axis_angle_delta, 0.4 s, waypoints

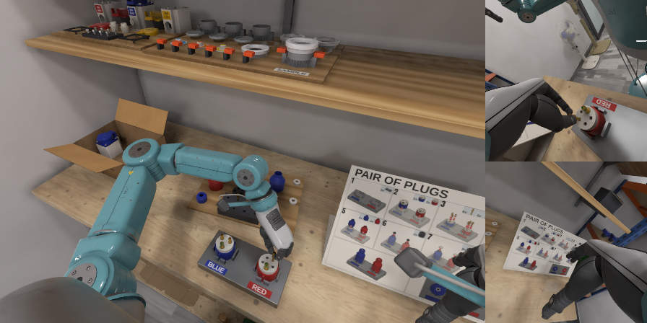R 491 -75 342, 9 11 -99, 99 6 10, 96, tips 15 -12 123, 21 106 124, 4 106 125. L 431 174 115, 4 -2 -100, -9 100 -2, 0, tips 15 -36 124, 16 -55 126, 7 -44 66. Base. Camera 202 -31 668, 42 64 -65, 84 -55 0

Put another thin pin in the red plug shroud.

right position: 0.0 0.0 0.0
left position: 0.0 0.0 -1.9; rotation: 0.10 -0.39 0.92 0.1; gripper: 0.0; thumb: 0.1 -0.5 -0.1; index: 0.1 0.6 -0.2; middle: 0.0 0.0 0.0
base: 0.0 0.0 0.0
